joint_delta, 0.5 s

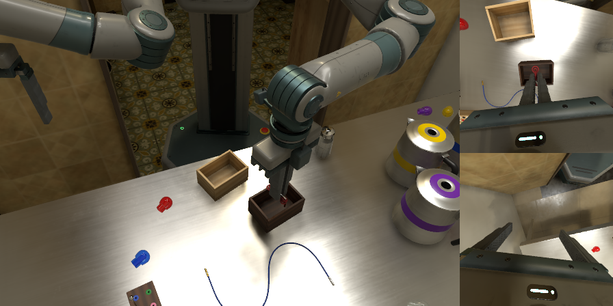R joints 77 -20 61 98 -81 -115 -73, 597 -404 962, 0 0 -100, 0 100 0, 128. L joints 83 26 -80 76 83 -95 91, 709 167 878, -1 0 -100, -67 74 0, 7. Torso joints 641. Base. Camera 1145 85 1487, -66 -3 -75, -4 100 0

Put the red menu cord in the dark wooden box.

L457499492494469538494493 B500500500
